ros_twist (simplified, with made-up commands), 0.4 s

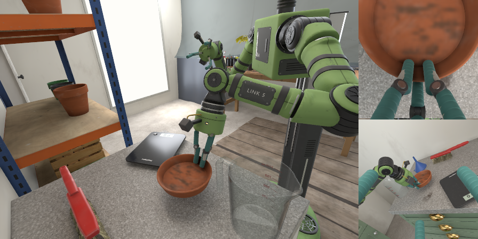R 396 25 1183, 40 91 -7, 92 -40 2, 102. L 418 422 936, 25 24 -94, 94 -30 17, 15. Camera 423 851 1264, 10 -91 -41, -99 -6 -9

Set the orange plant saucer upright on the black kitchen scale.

right_twist: {linear: {x: 0.000, y: 0.000, z: 0.000}, angular: {x: 0.00, y: 0.00, z: 0.00}}
right_gripper: {position: 0.102}
left_twist: {linear: {x: 0.041, y: -0.059, z: 0.005}, angular: {x: 0.02, y: -0.04, z: -0.25}}
left_gripper: {position: 0.000}
